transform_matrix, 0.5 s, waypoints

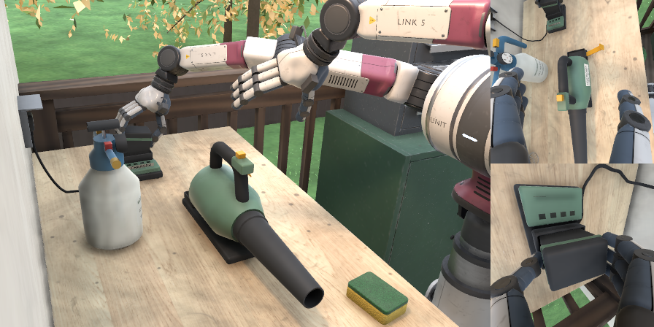R 721 -623 96, 50 2 -86, 86 5 50, 78, tips 0 -48 145, 23 49 147, 0 48 146, -23 47 147. L 548 -181 312, 25 -56 -79, -93 9 -37, 126, tips 0 76 145, 23 -74 147, 0 -74 147, -23 -74 146. Camera 971 577 607, -40 -81 -44, -90 42 4
right matrix: -0.056 0.862 0.504 0.721 0.998 0.052 0.022 -0.623 -0.008 0.505 -0.863 0.096; gripper: 0.078; thumb: 0.000 -0.048 0.145; index: 0.023 0.049 0.147; middle: 0.000 0.048 0.146; ring: -0.023 0.047 0.147
left matrix: -0.280 -0.925 0.255 0.548 -0.822 0.095 -0.561 -0.181 0.495 -0.367 -0.788 0.312; gripper: 0.126; thumb: 0.000 0.076 0.145; index: 0.023 -0.074 0.147; middle: 0.000 -0.074 0.147; ring: -0.023 -0.074 0.146

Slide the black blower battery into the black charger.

right matrix: -0.056 0.861 0.506 0.722 0.998 0.050 0.025 -0.624 -0.004 0.507 -0.862 0.090; gripper: 0.064; thumb: 0.000 -0.021 0.141; index: 0.023 0.034 0.146; middle: 0.000 0.033 0.145; ring: -0.023 0.032 0.145
left matrix: -0.273 -0.928 0.253 0.549 -0.826 0.091 -0.557 -0.182 0.494 -0.361 -0.791 0.311; thumb: 0.000 0.075 0.145; ring: -0.023 -0.074 0.147
